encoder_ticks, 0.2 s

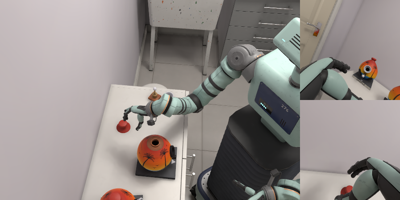R joints 36 14 -1 112 25 -135 121, 549 -302 165, 41 1 -91, 33 -93 14, 54, tips 13 6 104, 18 72 105, 4 72 105. L joints -19 11 -11 141 34 -38 70, 375 133 147, 50 -83 -26, -87 -48 -11, 81, tips 13 10 103, 18 -89 104, 3 -89 105. Torso joints 244. Base. Camera 827 334 1188, -31 -54 -78, -87 50 0
2460,2202,2033,3318,2329,510,3430,54,13,6,104,18,72,105,4,72,105,1830,2178,1918,3656,2436,1616,2841,81,13,10,103,18,-89,104,3,-89,105,244,0,0,2048

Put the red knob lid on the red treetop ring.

2388,2256,2043,3328,2306,631,3483,54,13,6,104,18,72,105,4,73,105,1830,2178,1918,3656,2435,1617,2841,81,13,10,103,18,-89,104,3,-89,105,244,0,0,2048
